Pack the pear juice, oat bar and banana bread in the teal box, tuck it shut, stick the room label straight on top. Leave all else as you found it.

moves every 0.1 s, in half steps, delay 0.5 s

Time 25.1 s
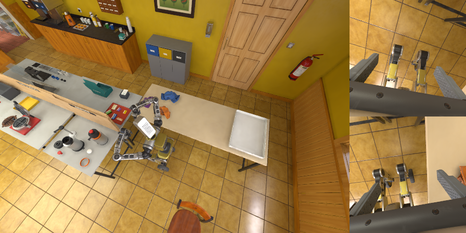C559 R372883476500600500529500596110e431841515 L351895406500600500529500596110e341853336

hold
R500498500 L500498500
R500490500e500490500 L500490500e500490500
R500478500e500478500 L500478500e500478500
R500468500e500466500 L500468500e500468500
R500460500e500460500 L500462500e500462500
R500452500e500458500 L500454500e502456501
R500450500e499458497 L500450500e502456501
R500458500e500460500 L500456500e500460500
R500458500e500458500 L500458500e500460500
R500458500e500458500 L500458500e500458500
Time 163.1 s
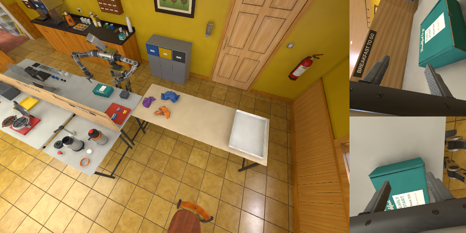C559 R161886650500600500530500596070e118807703 L247881633409519463511597521070e350830681

hold
hold
hold
hold
hold
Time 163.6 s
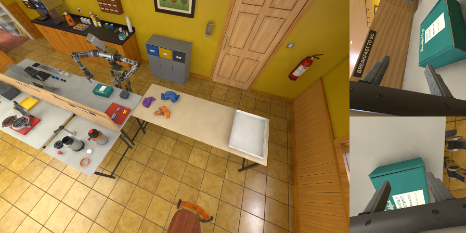C559 R161887650500600500530500596070e118807703 L247881633409519463511597521070e350830681

done
